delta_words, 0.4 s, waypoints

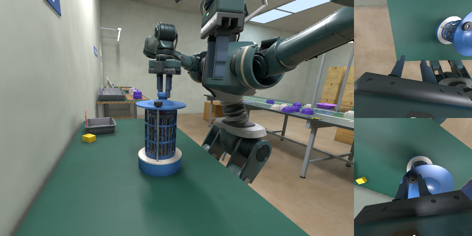R -46 65 634, 0 100 0, 87 0 -49, 23. L 79 -13 367, 0 100 0, -10 0 99, 40. Base. Camera 320, 1 24 97, 100 -4 0

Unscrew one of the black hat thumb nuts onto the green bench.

R right 2 down 1 near 1 ccw 16 open 15 L right 0 tipaway 0 B500500500
